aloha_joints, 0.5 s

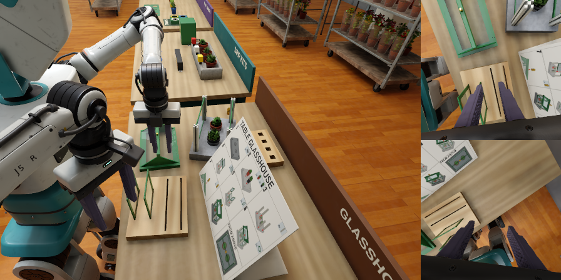R joints 146 53 -110 125 130 -94 101, 301 -209 302, 0 0 -100, -57 -82 0, 72. L joints 119 30 -103 117 -67 81 -8, 353 88 200, 0 1 -100, 100 0 0, 34. Torso joints 392. Base. Camera 476 -521 768, 4 75 -66, 100 -2 3
[2.085, 0.521, -1.804, 2.045, -1.162, 1.416, -0.131, 0.27, 2.540, 0.923, -1.927, 2.174, 2.275, -1.637, 1.770, 0.56, 0.392, 0.000, 0.000, 0.000]

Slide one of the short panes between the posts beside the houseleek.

[2.045, 0.240, -1.782, 2.016, -1.187, 1.305, 0.162, 0.27, 2.540, 0.922, -1.927, 2.173, 2.276, -1.636, 1.771, 0.56, 0.392, 0.000, 0.000, 0.000]
